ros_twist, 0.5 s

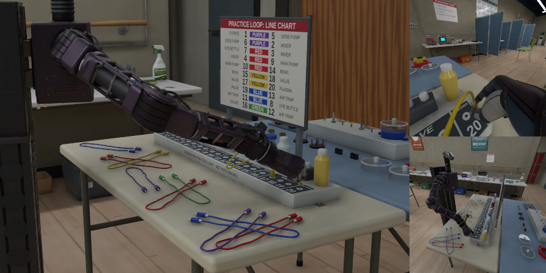R 643 -320 81, 49 44 -75, 70 -71 5, 2, tips 10 29 104, 13 49 105, 6 38 52, -9 36 47, -18 35 43. Base. Camera 36 -1651 526, 24 94 -22, 97 -25 0

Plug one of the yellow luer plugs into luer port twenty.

twist: {linear: {x: 0.014, y: 0.024, z: -0.012}, angular: {x: 0.08, y: 0.04, z: 0.00}}
gripper: {position: 0.000}
thumb: {thumb_x: -0.004, thumb_y: 0.009, thumb_z: -0.005}
index: {index_x: 0.001, index_y: -0.007, index_z: -0.003}
middle: {middle_x: 0.000, middle_y: 0.000, middle_z: 0.000}
ring: {ring_x: 0.000, ring_y: 0.000, ring_z: 0.000}
little: {little_x: 0.000, little_y: 0.000, little_z: 0.000}
cmd_vel: {linear: {x: 0.000, y: 0.000}, angular: {z: 0.000}}
